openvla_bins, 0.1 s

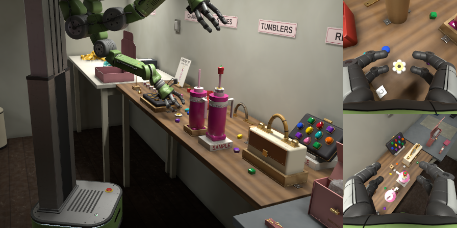R 177 -347 1364, 61 79 -6, -44 27 -86, 82, tips 19 -49 147, 18 49 147, -18 49 147, -18 -49 147. L 49 -29 1815, 67 74 6, -25 30 -92, 47, tips 18 32 131, 18 -31 131, -18 -32 131, -18 32 130. Base. Camera 593, 3 -95 -32

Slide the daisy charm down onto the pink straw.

128 128 128 128 128 128 166 128 128 128 128 128 128 128 128 128 128 128 128 131 134 130 128 127 129 95 128 128 128 128 128 128 128 128 128 128 128 128 128 128 128
